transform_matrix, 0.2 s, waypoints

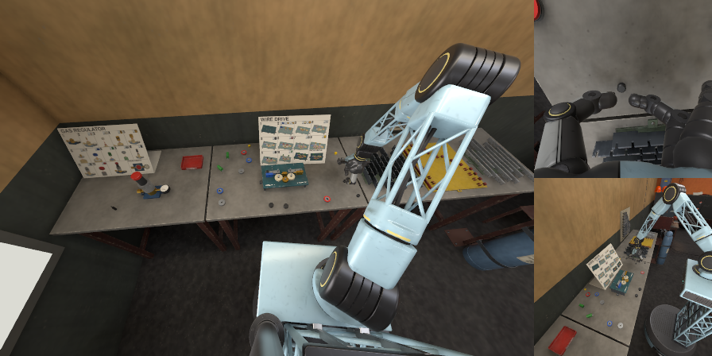R 649 -219 893, 0 0 -100, 100 -1 0, 17, tips 0 -22 158, 30 124 157, 0 19 160, -30 124 157. Base. Camera 12 209 1771, 56 4 -83, 7 -100 0
matrix: 0.013 1.000 0.000 0.649 1.000 -0.013 0.005 -0.219 0.005 0.000 -1.000 0.893; gripper: 0.017; thumb: 0.000 -0.022 0.158; index: 0.030 0.124 0.157; middle: 0.000 0.019 0.160; ring: -0.030 0.124 0.157
base: 0.000 0.000 0.000

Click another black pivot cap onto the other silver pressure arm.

matrix: 0.010 1.000 0.003 0.649 1.000 -0.010 0.001 -0.220 0.001 0.003 -1.000 0.889; thumb: 0.000 -0.021 0.159; index: 0.030 0.125 0.157; ring: -0.030 0.123 0.158
base: 0.000 0.000 0.001
